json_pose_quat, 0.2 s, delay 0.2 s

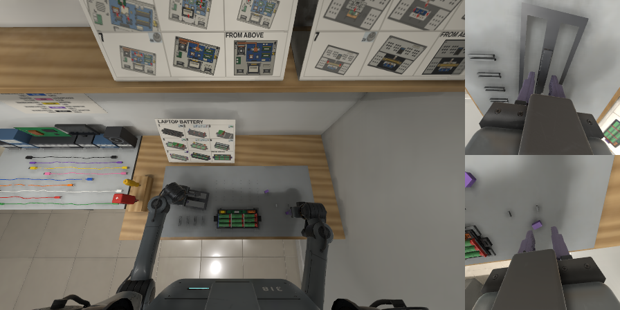R 230 -327 75, 0 0 -100, 1 -100 0, 36. L 309 258 44, -1 0 -100, 99 -16 -1, 32. Base. Head 0 69. Camera 216 0 947, 36 0 -93, 0 -100 0
{"right": {"position": [0.230, -0.327, 0.075], "rotation": [0.002, -1.000, -0.004, 0.000], "gripper": 0.036}, "left": {"position": [0.309, 0.258, 0.044], "rotation": [0.002, -0.761, -0.649, 0.001], "gripper": 0.032}, "base": [0.000, 0.000, 0.000], "head": [0.002, 1.200]}

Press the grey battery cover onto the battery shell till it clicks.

{"right": {"position": [0.230, -0.328, 0.075]}, "left": {"position": [0.308, 0.257, 0.036], "rotation": [0.000, -0.761, -0.649, 0.002]}, "head": [0.000, 1.200]}
